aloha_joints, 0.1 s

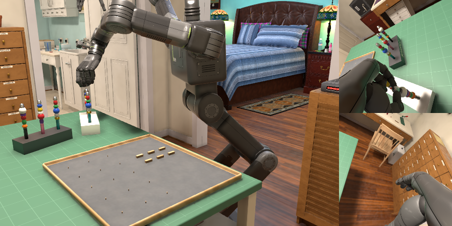R joints 3 129 32 92 120 -77 21, 418 -371 478, 0 0 -100, 100 0 0, 96, tips 15 -12 123, 21 106 124, 4 106 125, -13 107 122, -28 104 102. L joints 113 0 -109 88 84 -99 136, 477 -12 155, 0 0 -100, -62 -78 0, 3, tips 18 -34 106, 18 -57 107, 7 -45 63, -10 -43 56, -22 -42 50. Torso joints 258. Base. Camera 479 1350 423, -24 -93 -28, -97 26 -1
[1.967, -0.005, -1.899, 1.540, 1.471, -1.734, 2.370, 0.03, 0.018, -0.034, 0.106, 0.018, -0.057, 0.107, 0.007, -0.045, 0.063, -0.010, -0.043, 0.056, -0.022, -0.042, 0.050, 0.053, 2.243, 0.551, 1.597, 2.091, -1.351, 0.363, 1.00, 0.015, -0.012, 0.123, 0.021, 0.106, 0.124, 0.004, 0.106, 0.125, -0.013, 0.107, 0.122, -0.028, 0.104, 0.102, 0.258, 0.000, 0.000, 0.000]

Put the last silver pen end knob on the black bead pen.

[1.958, -0.005, -1.905, 1.542, 1.463, -1.728, 2.375, 0.00, 0.018, -0.038, 0.105, 0.019, -0.051, 0.104, 0.007, -0.044, 0.064, -0.010, -0.043, 0.056, -0.021, -0.041, 0.051, 0.053, 2.243, 0.551, 1.597, 2.091, -1.351, 0.363, 1.00, 0.015, -0.012, 0.123, 0.021, 0.106, 0.124, 0.004, 0.106, 0.125, -0.013, 0.107, 0.122, -0.028, 0.104, 0.102, 0.258, 0.000, 0.000, 0.000]
